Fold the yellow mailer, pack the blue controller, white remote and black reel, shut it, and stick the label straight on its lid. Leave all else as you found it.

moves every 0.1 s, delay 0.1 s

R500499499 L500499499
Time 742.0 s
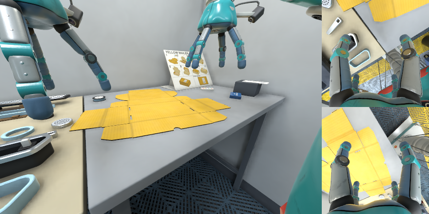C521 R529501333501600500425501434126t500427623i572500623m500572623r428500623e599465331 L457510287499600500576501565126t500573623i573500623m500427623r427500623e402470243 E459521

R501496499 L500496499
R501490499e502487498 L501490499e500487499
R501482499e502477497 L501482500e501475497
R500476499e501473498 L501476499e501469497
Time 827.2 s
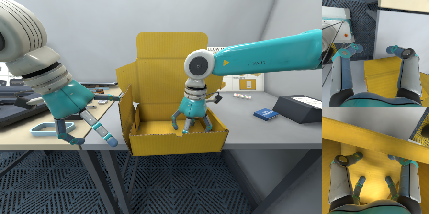C529 R520565326501600500455500411077t500455623i545500623m500545623r455500623e582497293 L454548310522595522426501567126t500540622i544500623m500401606r401500606e374501274 E500529

L525502515496503488500r501500501
Rm500499500 L525505512496502487500r502500502
L525509510497502487500r499500499
Ri494500501 L525513509497502488500r496500496
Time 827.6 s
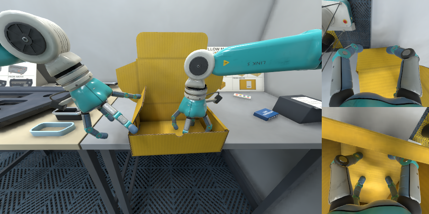C529 R520565326501600500455500411077t500455623i545500623m500545623r455500623e582497293 L465549315539591516430518569126t500540622i544500623m500401606r404500608e379505277 E500529

L525515509494501490500
L524516510492501492500r498500498
L521514512493501495500
Rm500498500 L518511513494502498500
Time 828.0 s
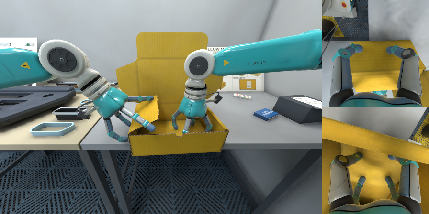C529 R520565326500600500455500411077t500455623i545500623m500545623r455500623e582497293 L476555319552585508435534568126t500540622i544500623m500401606r399500603e385512277 E500529

L511505509496502500500
L507502504t500495498
Li496500500m500501501
Li494500500
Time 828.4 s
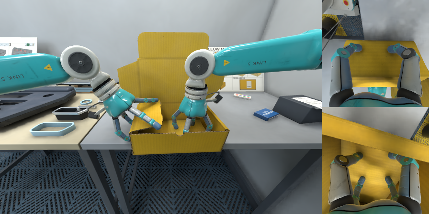C529 R520565326501600500455500411076t500455623i546500623m500544623r454500623e582497293 L478557321552585504436537567126t500543621i547500623m500401606r398500603e390513280 E500529

Rr495500500 Li492500500m500502501
Lt500498501i499500500m500509507r510500509
L504500501499500501500t500521503m500525517r539500520
Rr495500501 L503501501499500504500t500523502r539500518
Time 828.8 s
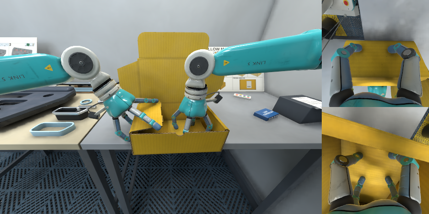C529 R520565326501600500455500411076t500455623i546500623m500544623r454500623e582497293 L478557321552585503436537567126t500544621i547500623m500405609r402500607e391513280 E500529

Rr496500501 L501501501499500507500i499500500
Ri492500500 L498501500499500508500t500508499i499500500r521500504
L497501500499499508500t500504500r518500502
Rm500500501 L496501500499499508500t500499501i496500500m500505502r507500502
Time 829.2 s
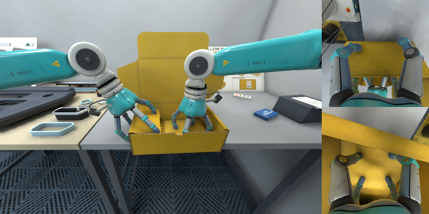C529 R520565326501600500455500411076t500455623i546500623m500544623r454500623e582497293 L478557322544590503433531567126t500567623i548500623m500426623r435500622e393511282 E500529

Ri492500501r497500501 L496501500499500508500t500493502i490500500m500512504r511500503
R500511499 L496501500499500507500t500492501i489500499m500512503r512500502
Ri491500501 L497501501499500507500t500494501i491500500m500510502r513500502
L497500501499500507500t500495500i494500500m500507500r513500501
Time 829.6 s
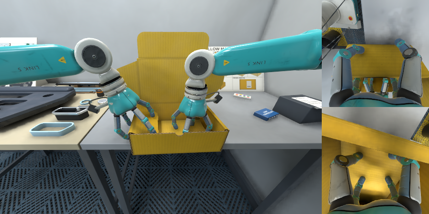C529 R520565326500600500455500411076t500455623i546500623m500544623r454500623e582497293 L477558321534594502430524567111t500561625i539500622m500436626r440500623e395509285 E500529

L498500501499500507500t500496500i495500500m500506500r512500501
Rr498500501 L498500500499500508500t500495499i495500499m500506499r512500500
L498500500499500508500t500495499i495500499m500506499r512500500
L498500500500500508500t500495499i494500499m500506499r513500500
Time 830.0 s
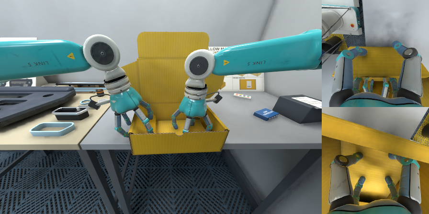C529 R520565326500600500455500411076t500455623i546500623m500544623r454500623e582497293 L476558321522598501427516567096t500554624i532500622m500445626r447500623e399506288 E500529

Ri490500501 L498500501501499506500t500495499i494500499m500506499r513500499
L499500502503499504500t500495499i494500499m500506499r513500499
Rm500501500r499500501 L499500502505499504500t500495500i494500500m500506499r513500499
L499500502506499504500t500494500i494500500m500506499r513500499
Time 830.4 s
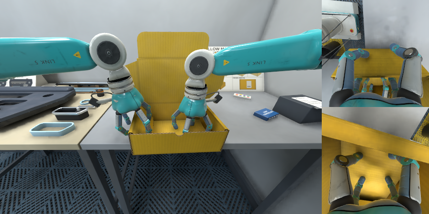C529 R520565326500600500455500411076t500455623i546500623m500544623r454500623e582497293 L475558322515599506426507567083t500548623i526500621m500451624r454500623e401504290 E500529

L499500503506499503500t500494500i494500500m500506499r513500499
L499500503506500503500t500494499i494500499m500507499r512500499
Ri489500501r500500501 L499499503506500503500t500494499i493500498m500507499r512500498
L499499503506499503500
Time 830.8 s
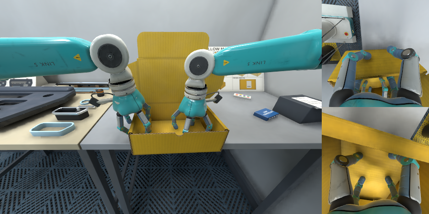C529 R520565326500600500455500411076t500455623i546500623m500544623r454500623e582497293 L475558323511598514426499567072t500541623i521500621m500456623r461500623e402504290 E500529

L499500503505499504500t500496500i493500498m500506499r510500498
L499500503505499504500t500493499i489500497m500510498r514500497
L499500503506499503500t500492499i488500497m500511498r515500497
Rr501500501 L500499503506499503500t500491498i486500495m500512498r515500496
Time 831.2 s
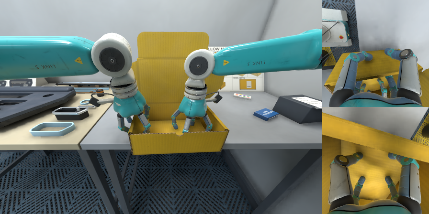C529 R520565326500600500455500411076t500455623i546500623m500544623r454500623e582497293 L474558324505597522425489566057t500534622i517500621m500464622r469500622e403503291 E500529

Ri488500501 L500499503506499503500i486500495m500509499r514500496
L501499504506500503500t500495499i486500494m500507499r513500496
L500501505506499503500i485500492m500508498r513500495
Rm500502501 L500502507507498504500t500497500i483500492m500509498r514500495
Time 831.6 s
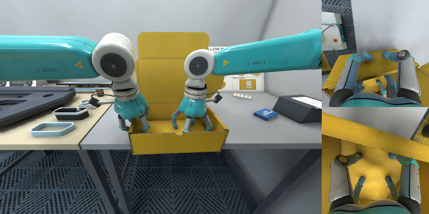C529 R520565326501600500454500411076t500455623i545500623m500544623r454500623e582497293 L474558324501595531426480564043t500526620i516500622m500470621r474500621e404503291 E500529

R500512499500499501500r502500501 L499504507508498504500t500497499i482500490m500510497r515500494e507498503
L499505508508498504500t500497499i480500490m500511497r516500494
R500512498 L499506509508497504500t500497499i479500489m500512497r516500493
L499507510508497504500t500497499i477500487m500513496r517500492
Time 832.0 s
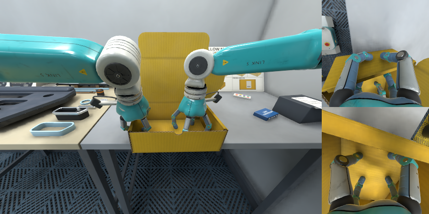C529 R520565327501600500455501411076t500455623i544500623m500545623r454500624e582497294 L475557326495591541426469560039t500523619i517500622m500471621r476500621e406502292 E500529

R501512498r502500500 L499507509506498503500i476500486m500514495r518500491
Rr503500500 L498507507t500498499r519500491
Ri494500501m500501500 L498507506501498501500t500500499i477500487m500513496r517500492
Lt500501500i478500488m500511497r516500493
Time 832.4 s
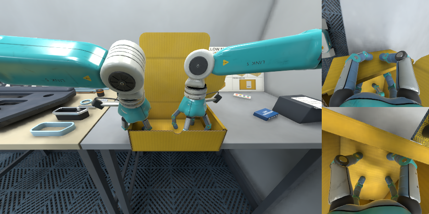C529 R520565327500600500455500411076t500455623i541500623m500545623r454500624e582497294 L475558327491588546427463557036t500520618i517500622m500471620r476500621e408502293 E500529

Ri495500501 Lt500502501r515500493
Ri496500501 Lt500500501i477500487m500513496r517500492
Ri497500501r504500500 Lt500499500i476500487r518500492
Lt500499500i478500488m500512497r516500493
